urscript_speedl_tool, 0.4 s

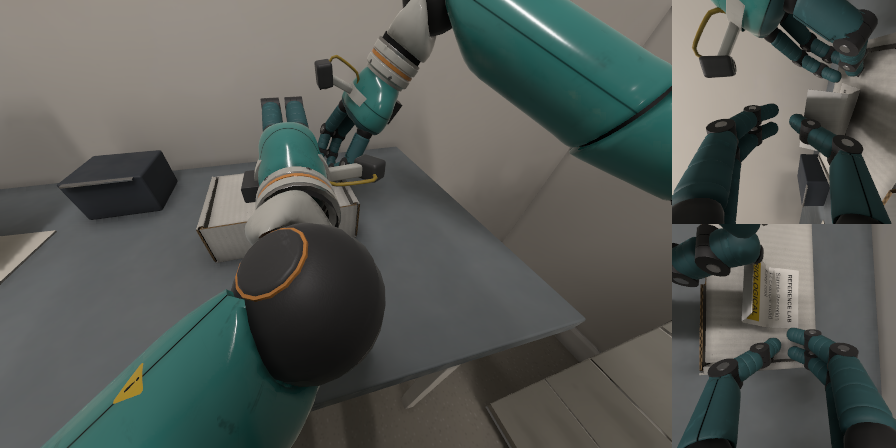R -13 177 340, -50 86 7, -26 -23 94, 6, tips 0 -12 145, 12 11 147, -12 11 146. L -62 108 287, -21 3 98, 1 100 -3, 11, tips 0 15 145, 12 -14 147, -12 -14 146. Base. Head -14 42. Camera 1024, 0 67 75, 100 0 0

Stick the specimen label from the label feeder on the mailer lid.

speedl(in_tool([0.010, 0.000, -0.018, 0.00, 0.00, 0.00]), a=5) # right
rq_move(235) # right
set_thumb([0.000, -0.005, 0.001]) # right
set_index([0.000, 0.006, 0.000]) # right
set_middle([0.000, 0.005, 0.001]) # right
speedl(in_tool([0.001, 0.000, 0.002, 0.00, 0.00, 0.00]), a=5) # left
rq_move(233) # left
set_thumb([0.000, 0.000, 0.000]) # left
set_index([0.000, 0.000, 0.000]) # left
set_middle([0.000, 0.000, 0.000]) # left
set_base([0.000, 0.000, 0.000])
set_head([0.00, 0.00])
